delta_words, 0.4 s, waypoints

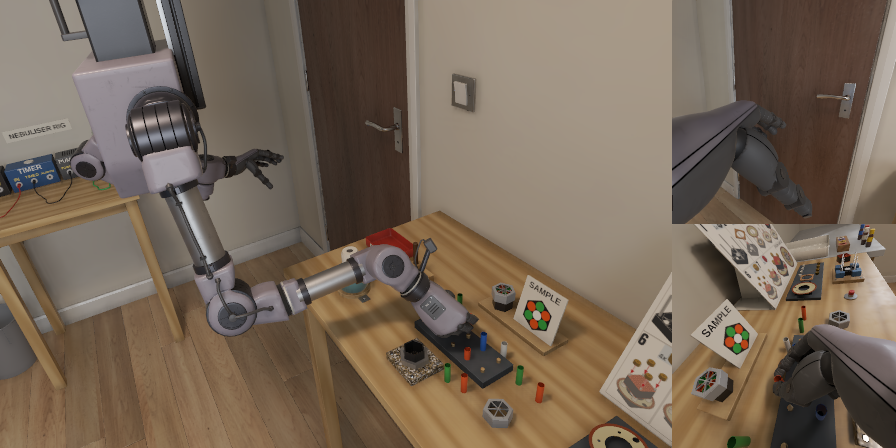R 206 695 768, 53 71 46, 45 22 -87, 0, tips 15 36 124, 21 55 126, 5 44 68, -11 40 60, -27 38 55. L -258 594 1394, 76 65 9, -22 38 -90, 96, tips 15 12 123, 26 -105 124, 5 -106 125, -16 -106 122, -40 -102 103. Base. Camera 753, -5 50 87, 99 10 0

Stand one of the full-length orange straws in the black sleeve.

R left 3 up 10 near 2t501507498i499493498m500500498r500501499l500501499 B500500500
